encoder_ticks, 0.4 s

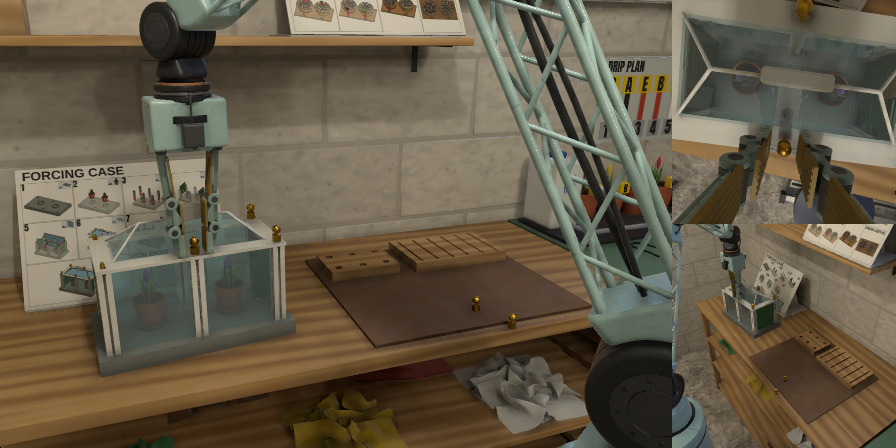R joints 2 23 100 0 57 32, 741 -27 211, 0 0 -100, -56 -83 0, 32. Torso joints 18. Camera 74 658 550, 47 -83 -32, -87 -49 1
2073,2307,3188,2047,2697,2413,32,18

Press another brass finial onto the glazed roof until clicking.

2076,2297,3182,2048,2713,2410,32,18
